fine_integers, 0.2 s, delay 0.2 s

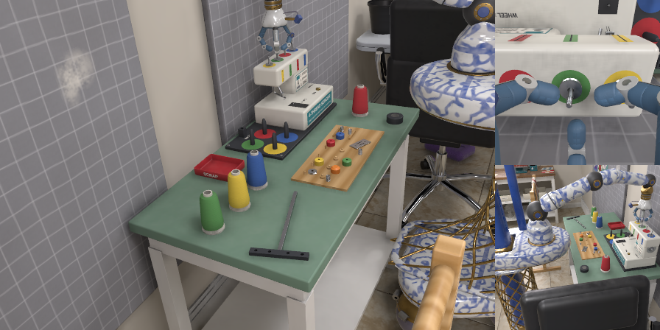R 694 53 993, -1 -1 -100, 49 87 -1, 35, tips 0 -26 133, 22 13 132, -23 12 132. Base. Camera -97 1457 1470, 49 -71 -50, -85 -52 -10
69418,5276,99309,-7934,-30360,126,3529,0,-2629,13267,2155,1266,13220,-2264,1206,13222,0,0,0

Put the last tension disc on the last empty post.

64243,11467,100930,-7934,-30334,144,3591,0,-2635,13278,2186,1278,13196,-2270,1266,13219,5,13,-3
